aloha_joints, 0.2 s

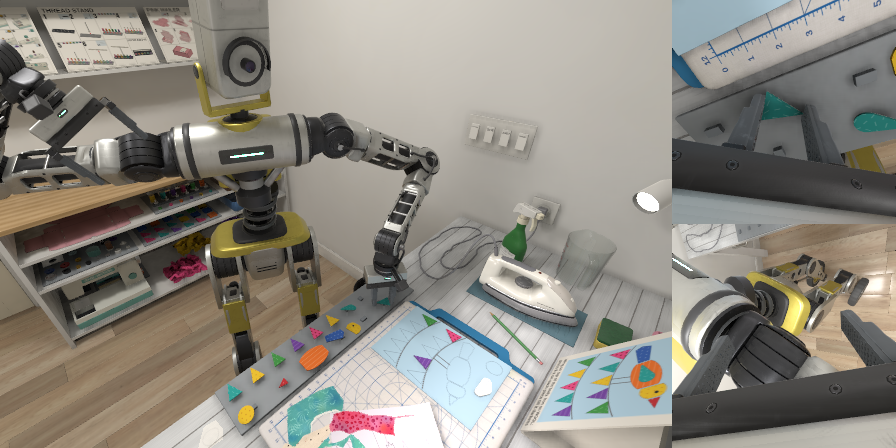R joints 137 96 -72 134 -16 105 -139, 127 -242 1264, -8 55 -83, 48 -71 -52, 110. L joints -12 68 -33 125 44 -70 39, 229 307 787, -1 0 -100, -16 -99 1, 39. Torso joints 476. Base. Camera 832 -7 1489, -81 24 -54, 29 96 -2
[-0.208, 1.194, -0.580, 2.177, 0.770, -1.217, 0.676, 0.36, 2.390, 1.673, -1.263, 2.345, -0.280, 1.840, -2.424, 1.00, 0.476, 0.000, 0.000, 0.000]

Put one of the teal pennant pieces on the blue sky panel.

[-0.204, 1.232, -0.560, 2.216, 0.805, -1.232, 0.682, 0.31, 2.390, 1.673, -1.263, 2.345, -0.280, 1.840, -2.424, 1.00, 0.476, 0.000, 0.000, 0.000]
